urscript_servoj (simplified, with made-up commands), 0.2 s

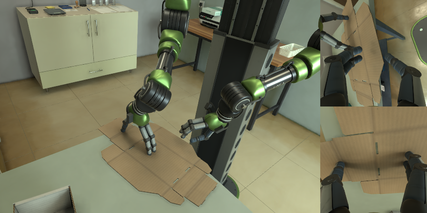R joints -29 3 70 -33 -95 -54, 403 -111 14, 1 0 -100, 4 100 0, 126, tips 0 -78 144, 12 77 145, -12 77 145. L joints -33 -28 96 15 -64 -11, 269 30 35, 46 -57 -68, -64 31 -70, 52, tips 0 35 145, 12 -34 147, -12 -34 147. Torso joints 826. Base. Camera 861 321 592, -67 -49 -56, -64 76 9
right: servoj([-0.5071, 0.0496, 1.2169, -0.5840, -1.6556, -0.9498])
right: rq_move(0)
right: set_thumb([0.000, -0.078, 0.144])
right: set_index([0.012, 0.077, 0.145])
right: set_middle([-0.012, 0.077, 0.145])
left: servoj([-0.5751, -0.4940, 1.6771, 0.2593, -1.1181, -0.1982])
left: rq_move(151)
left: set_thumb([0.000, 0.035, 0.145])
left: set_index([0.012, -0.034, 0.147])
left: set_middle([-0.012, -0.034, 0.147])
set_torso([0.826])
set_base([0.000, 0.000, 0.0000])

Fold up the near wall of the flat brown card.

right: servoj([-0.5297, 0.0749, 1.1375, -0.6036, -1.6558, -0.9121])
right: rq_move(6)
right: set_thumb([0.000, -0.076, 0.145])
right: set_index([0.012, 0.076, 0.146])
right: set_middle([-0.012, 0.074, 0.146])
left: servoj([-0.5407, -0.4402, 1.5939, 0.2640, -1.0978, -0.2310])
left: rq_move(150)
set_torso([0.825])
set_base([0.000, 0.000, 0.0001])
